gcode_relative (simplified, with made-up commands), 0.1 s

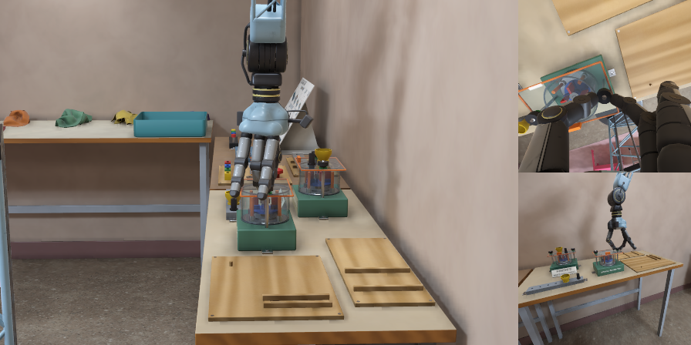R 507 -169 146, -1 -1 -100, -62 -79 1, 19, tips 0 -23 176, 30 102 174, 0 19 178, -30 102 174. Camera 5 -1648 484, 31 93 -20, 95 -31 0

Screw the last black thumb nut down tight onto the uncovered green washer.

G91 G1 X0.0 Y0.0 Z0.0 A0.0 B0.0 C0.0 S5.0
M100 (thumb) 0.0 -12.3 4.9
M100 (index) 0.0 -2.5 2.1
M100 (middle) 0.0 16.8 8.6
M100 (ring) 0.0 -2.5 2.1
